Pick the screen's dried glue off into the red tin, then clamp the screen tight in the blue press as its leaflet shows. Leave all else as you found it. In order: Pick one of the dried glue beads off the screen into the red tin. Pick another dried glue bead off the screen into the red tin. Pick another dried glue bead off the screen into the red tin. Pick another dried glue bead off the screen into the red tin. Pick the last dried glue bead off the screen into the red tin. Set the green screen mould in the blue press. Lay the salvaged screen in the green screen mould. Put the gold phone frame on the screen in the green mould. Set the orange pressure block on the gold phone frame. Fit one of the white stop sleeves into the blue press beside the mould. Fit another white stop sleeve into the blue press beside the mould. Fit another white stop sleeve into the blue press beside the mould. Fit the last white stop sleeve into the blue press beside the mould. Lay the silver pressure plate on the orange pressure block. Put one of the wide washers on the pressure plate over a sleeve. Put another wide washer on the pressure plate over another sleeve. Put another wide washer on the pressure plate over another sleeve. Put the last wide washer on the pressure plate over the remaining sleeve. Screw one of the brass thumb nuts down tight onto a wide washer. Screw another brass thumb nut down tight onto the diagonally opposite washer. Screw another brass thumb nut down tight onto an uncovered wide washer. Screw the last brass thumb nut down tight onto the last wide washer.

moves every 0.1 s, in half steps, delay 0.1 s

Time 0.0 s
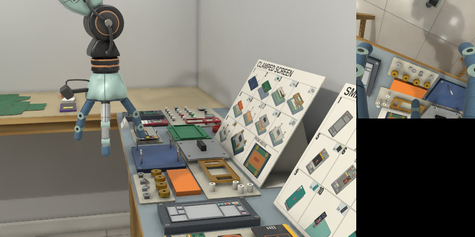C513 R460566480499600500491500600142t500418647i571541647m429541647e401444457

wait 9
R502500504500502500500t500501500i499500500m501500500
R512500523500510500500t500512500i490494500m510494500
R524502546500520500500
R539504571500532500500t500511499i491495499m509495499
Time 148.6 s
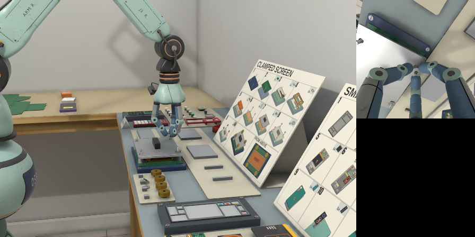C513 R492586564499600500599501517013t500486646i513507646m487508646e433462546

R500504500
R500504500
R500508500
R500510500i494498497m507495496
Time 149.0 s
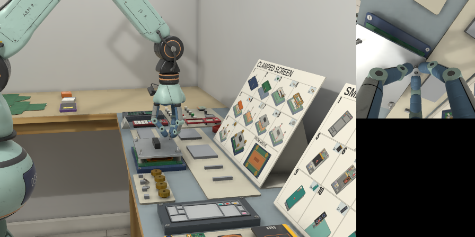C513 R492586564500600500599500517013t500486646i513507646m487508646e433462546

R500508500
hold
hold
hold
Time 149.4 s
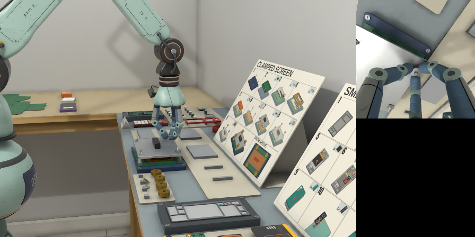C513 R492588564500600500599500517013t500486646i513507646m487507646e434463546

Rt500502499i497499499m504498498
Rt500501500i500499500m501500500
Rt500498500i502501500m498501500
Rt500497500m498501500
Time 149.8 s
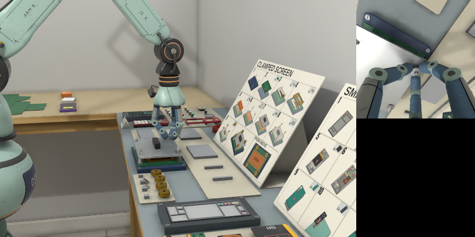C513 R492588564500600500599500517014t500486647i514507647m486508646e434463546

hold
Rt500499500
R499488492500500502500t500499500
R497468482i501501500
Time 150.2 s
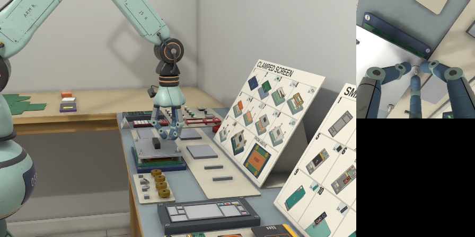C513 R492588564500600500599500517018t500483647i515508646m485509646e434463546

R493464455498498506500t500498500m499501500
R488478419497496512500i501501500
R486494395495494516500i501501500
R485500388495494518500
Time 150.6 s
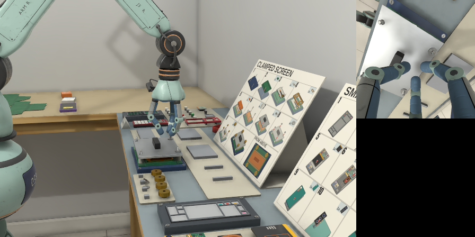C513 R490582551494600499598506519021t500482647i516509646m484509646e432460541

R485498388495494518500
R483498388495492518500
R483498388495492518500
R485498388495494518500
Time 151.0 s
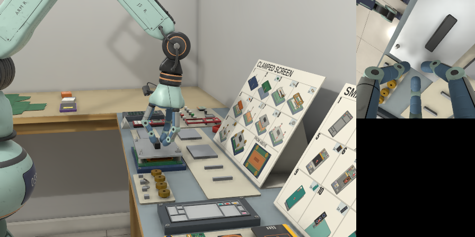C513 R486581527481598495595519524021t500481647i516509646m484510646e434460532

R487500387495494518500
R485502390495494516500
R487512413497494514500
R492530445497496510500
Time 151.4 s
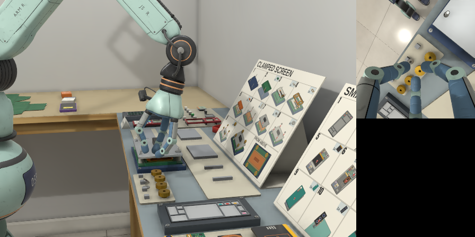C513 R483581504470595492591531527021t500481647i516509646m484510646e437463523

R498534478
R500518494
R500504500
hold
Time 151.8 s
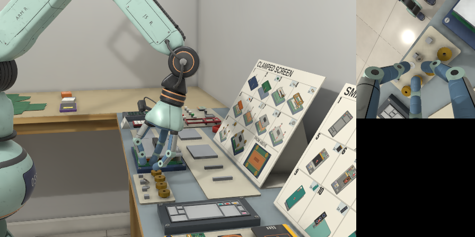C513 R482586499467594491590534528021t500481647i516509646m484510646e441467520

hold
R488510501500512500500
R476520502498524500500
R478532500498520500500
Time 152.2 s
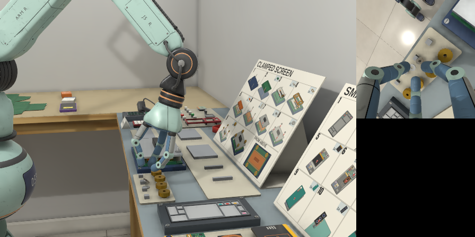C513 R480588499467594493591534523021t500481647i516509646m484510646e441468520

R488538499500510500500
R496532500
R498520500
R500508500
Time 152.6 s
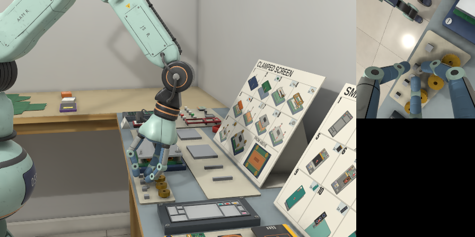C513 R478595499466594495593534516021t500481647i516509646m484510646e443470518

hold
Rt500505500i496498500m504498500
hold
Rt500505500i496498500m504498500
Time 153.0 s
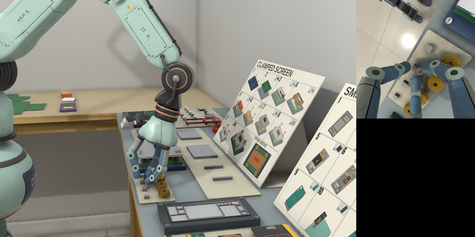C513 R478595499466594494593534516018t500484647i515509646m485509646e444471518

Rt500505500i496498500m504497500
Rt500505500i496498500m504497500
Rt500505500i496498500m502499500
Rt500505500i495497500m500500499
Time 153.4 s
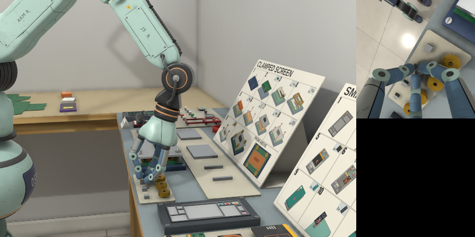C513 R478595499466594494593534516009t500490647i512506647m488507647e444471518

Rt500505500i496498499
Rt500501499i496498498m505498498
Rt500503497i492496495m509495496
Rm510495496
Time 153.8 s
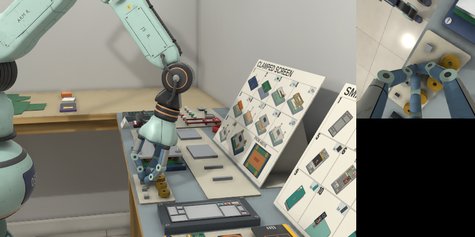C513 R478595499466594495593534516005t500494646i511506648m487507647e444470518

hold
hold
hold
R500486500
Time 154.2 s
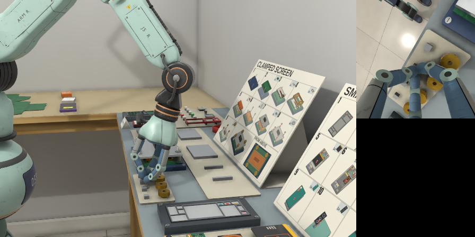C513 R478595499466594494593534516003t500495644i510505647m488505647e444470518

R508472499
R543478487t500501500i493497497m507497497
R580494478t500501500i494498497m505498497
R601502472
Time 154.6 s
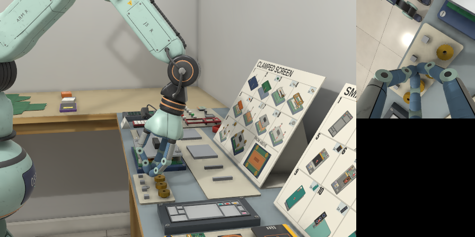C513 R484591497466594495593534516003t500494645i510504647m490505647e444470518

R605504470
R603504470t500502499i493498497m506497497
R601506472i493497496m507497497
R594510475i492497496
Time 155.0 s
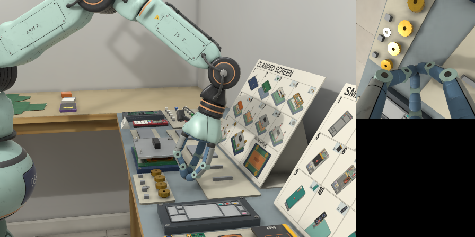C513 R507591491466594495592535516003t500494645i510504647m489505646e455486514

R580516478
R547520486t500503498
R514522495
R500514500t500502499i493498497
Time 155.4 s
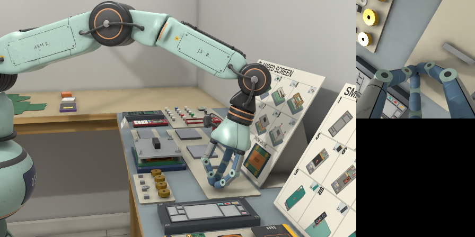C513 R520595487466594495592535516003t500494645i510504647m490505646e463505511

Rt500501499i494498497m505498497
hold
hold
Rt500501500i495499498m504499498
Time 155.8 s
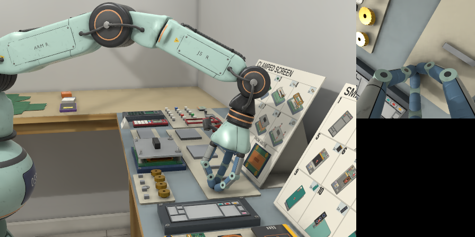C513 R520596487466594495593534516003t500493645i510504647m490505646e463505511

Rt500496501i499502499m501501500
Rt500491501i504504500m497503500
Rt500490501i505505500m495504500
hold
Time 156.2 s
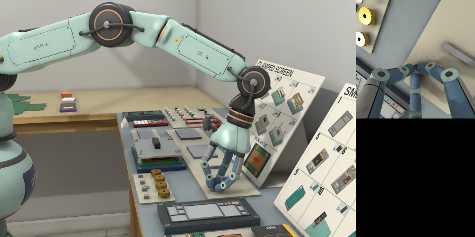C513 R520596487466594495593534516009t500488646i511506646m489506646e463505511

hold
hold
Ri501500500
R500500500500502496500
R500500500503502490500
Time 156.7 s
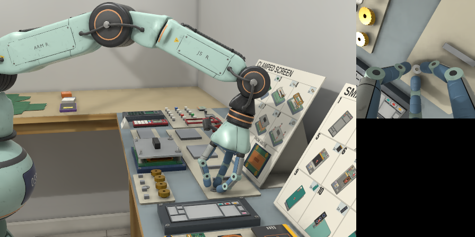C513 R520596487466594495593534516018t500483647i515509646m485509646e463505511

R500500500503500484500
R500500500504500480500
R498500500504500480500
R498500498504500480500
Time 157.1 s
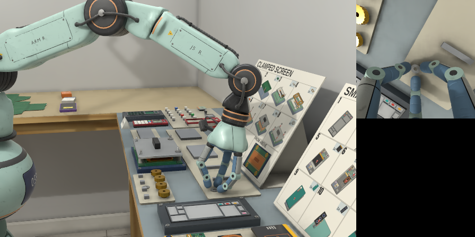C513 R521596487476597497596524516018t500483647i515508646m485509646e460497511

R500500500501500482500
R500500500501500482500
R500500500504500480500
R498500500503500482500
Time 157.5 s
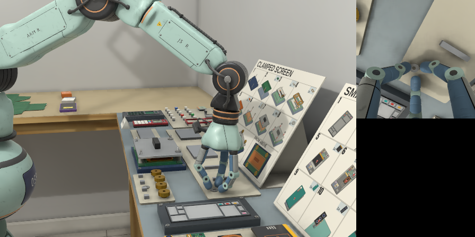C513 R521597487490599498598510516018t500483647i515508646m485509646e456489511

R498500500503500488500
R500502500
R502502500500500498500
hold
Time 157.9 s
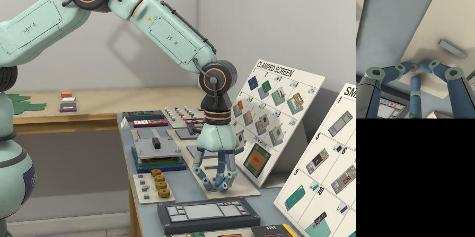C513 R521597487499600500599501516018t500483647i515508646m485509646e453485510

hold
Rt500505500i496498500m503498500
hold
Rt500505500i496498500m503498500
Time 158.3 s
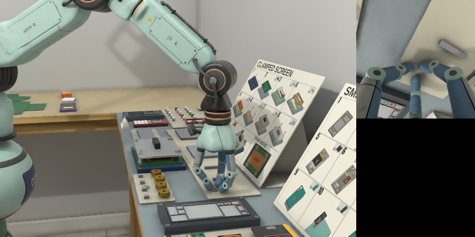C513 R521597487500600500599500516015t500485647i514508646m486508646e453485510

Rt500505500i496498500m504498500
Rt500505500i496498500
Rt500505500i496498500m504498500
Rt500505500i496498500m504498500
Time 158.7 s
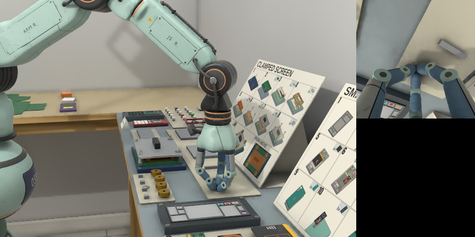C513 R521597487500600500599500516005t500491647i509505647m490506646e453485510

Rt500504500i495497500m502499500
Rt500502499i496498498m503498498
Rt500505496i493496495m507496495
hold
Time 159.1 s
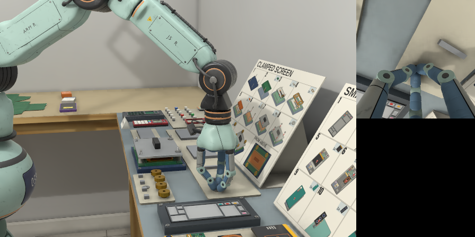C513 R521597487500600500599500516002t500493647i508505648m490506647e453485510

hold
hold
hold
R500484500
R496466506
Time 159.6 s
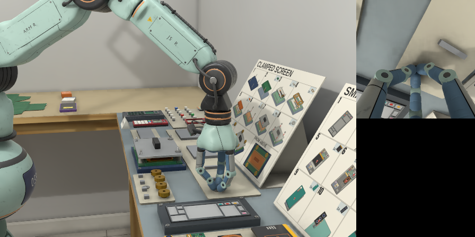C513 R521597487500600500599500516003t500493646i509505647m490506646e453485510

R475458532
R455464563
R441472582
R437480589
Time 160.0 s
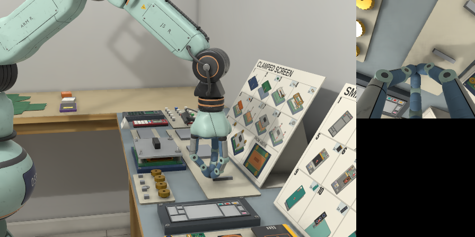C513 R516589494500600500599500516003t500493646i509505647m490506646e448476514

R435484589
R435484589
R435484591
R435484591
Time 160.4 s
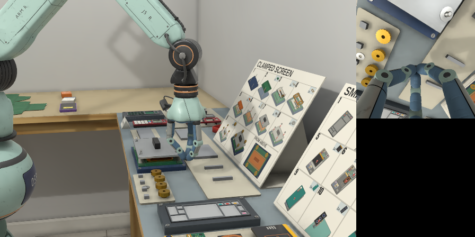C513 R502585513500600500599500516003t500493646i509505647m490506646e438464524

R435484591
R435484591
R435484589
R435484591
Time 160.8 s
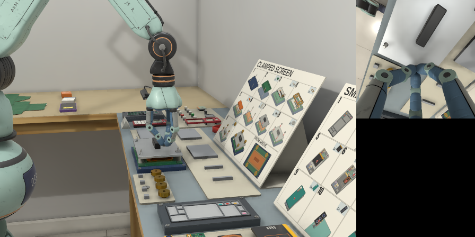C513 R488582533500600499599500516003t500493646i509505647m490506646e428456533

R435484591
R437486587
R448502574
R462520553
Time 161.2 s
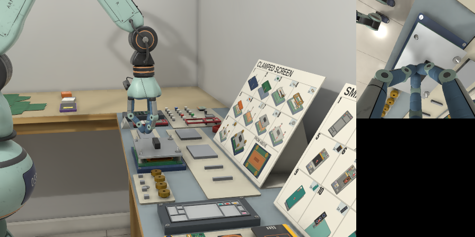C513 R473578552500600499599500516003t500493646i509505647m490506646e417450539

R482526529
R493522509
R500512500
hold
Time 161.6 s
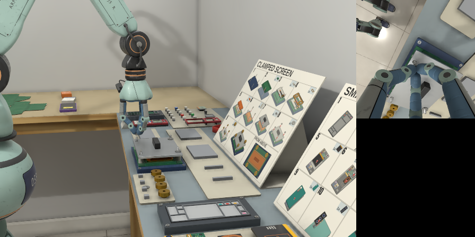C513 R468583560500600499599501516003t500493646i509505647m490506646e418451542

hold
hold
R498502502
R494502502502498500500
hold
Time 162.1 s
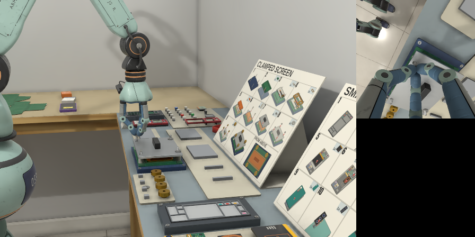C513 R468583560499600500599501516003t500493646i509505647m490506646e418451542

R498504500
R500508500
R500510500
R500508500
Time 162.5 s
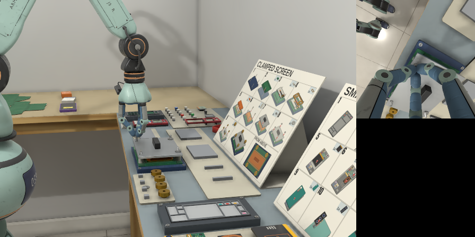C513 R467584560499600501599500517003t500493646i509505647m490506646e419452542

hold
hold
hold
Rt500504498i494497496m506496497
Rt500499499i498499498m502499498
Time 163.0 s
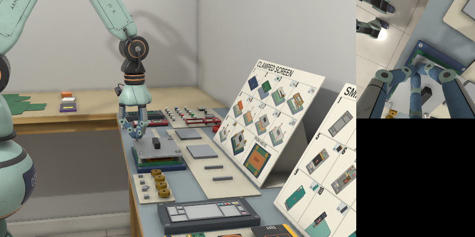C513 R467585560499600501599500517003t500493646i509505647m490506646e419452542

Rt500493500i504502499m497502500
Rt500491500i506504500m495503500
hold
hold
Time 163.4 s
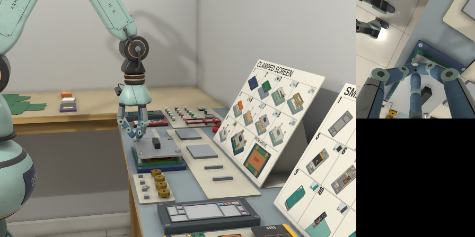C513 R467585560499600501599500517010t500487646i511506646m489507646e419452542

hold
hold
R500490496500496500500
R501470488500490500500
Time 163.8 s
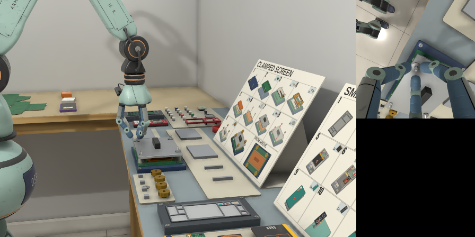C513 R467585560499600501598501517017t500483646i515508646m486508646e419452542

R507468464500468500500t500502499i497498499m502499499
R513484435500438500500t500505498i493496497m506496497
R517500411500418500500t500501500i498499499m502499499
R519506407500412500500t500503499i496498498m504497498
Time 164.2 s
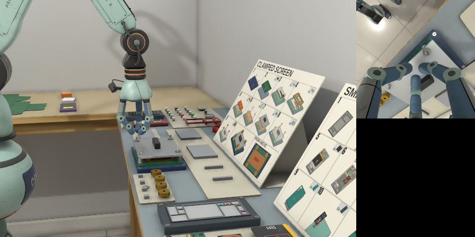C513 R469581550499600501588500548010t500486645i511506645m489507645e416450538

R520506405498410498500t500497502i503502502m497502502
R517506407498412498500t500501500i499499500m501499500
R517506407498410500500t500503499i496498499m503498499
R517506407498410500500t500499500i502501501m499501501
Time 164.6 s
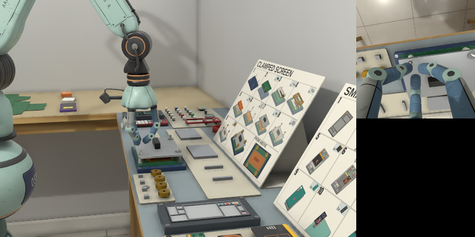C513 R473582529500600501540499592010t500486646i511506645m489506645e419451532

R519506407498410498500t500498501
R517506407498410500500
R517506407498410500500
R517506407498412498500
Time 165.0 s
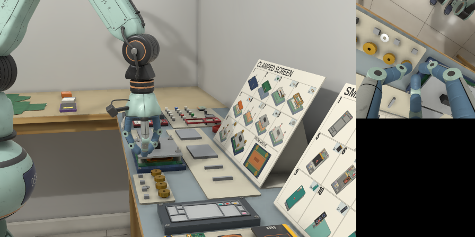C513 R477583509499600501474499597013t500485646i513507646m488507646e423453524

R516512423498426498500
R510522451498450500500
R504520476498474500500
R503510492
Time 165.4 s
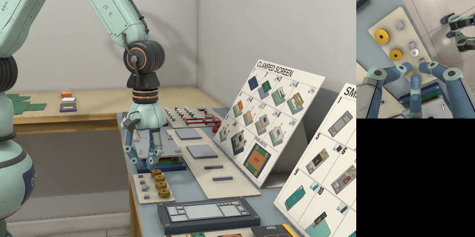C513 R480586495499600501433499575014t500485647i513508646m488507646e428457517

hold
R500500500500500500500
hold
hold
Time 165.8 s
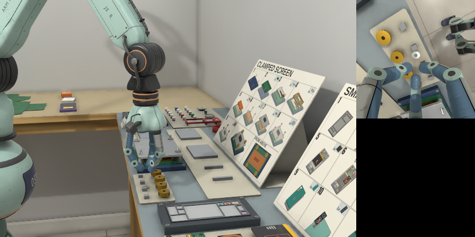C513 R480587495500600501432499573014t500485647i513508646m488507646e429458517

R496526496
R495550492
R497548492
R498534496
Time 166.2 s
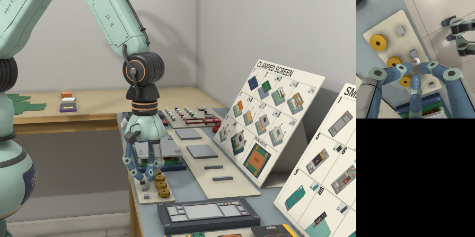C513 R479594493499600501432499573014t500485647i513508646m488507646e432460515

R498516500
hold
R500500500
Rt500505500i496498500m503498500
hold
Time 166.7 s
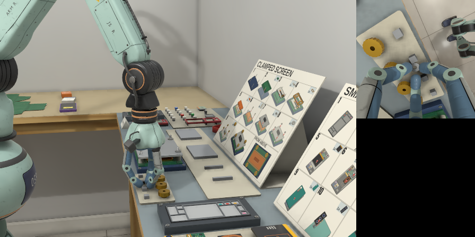C513 R479597493500600501432499573014t500485647i513508646m488507646e434462514

Rt500505500i496497500m504498500
Rt500505500i496497500m504498500
Rt500505500i499499500m504498500
Rt500503500m504497500
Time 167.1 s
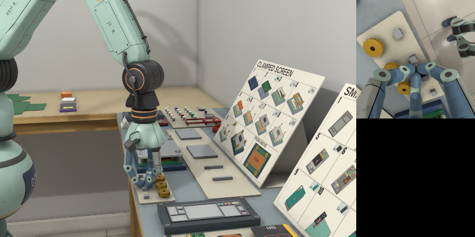C513 R479597493500600501432499573005t500491647i510506647m491505646e434462514

Rt500500499m504497500
Rt500504498i494496497m503498498
Rt500507496i490494495m506496495
hold
hold
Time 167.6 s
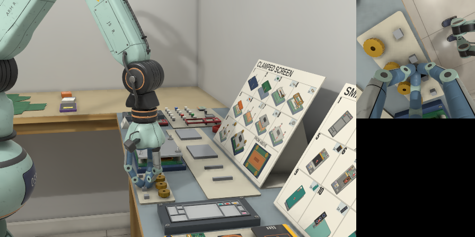C513 R479596493500600501432499573002t500491647i510506647m494504647e434462514

hold
R500486502t500507497
R499472508
R493464538
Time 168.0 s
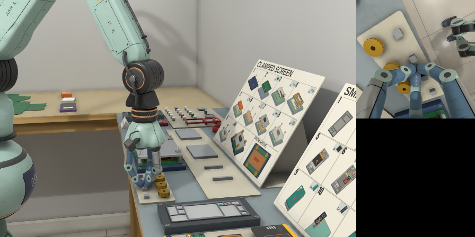C513 R479595493500600501432499573002t500491647i510506648m493504646e434462514

R489464569t500506497i492496496m506497497
R487464589t500505497i494496496m505497497
R484466597
R482466597t500506497i493496496
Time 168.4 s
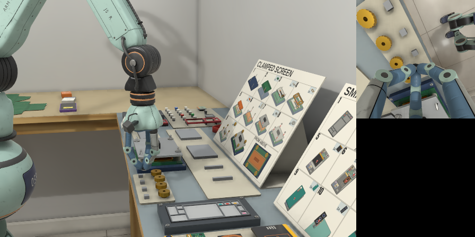C513 R477588506500600500432500573002t500492647i509506647m493505647e427456522

R485468593i492495495m506496496
R488480579t500507497i491495495m507496496
R491494561
R495506532t500506497i492495496m506496497
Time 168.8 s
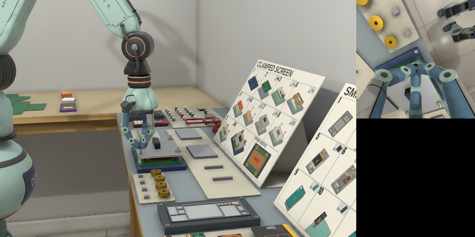C513 R474581525500600500432500573002t500492647i509506647m493505646e419451530

R499512510t500505498i494496497m505497498
R500510502m505497497
R500504500
hold
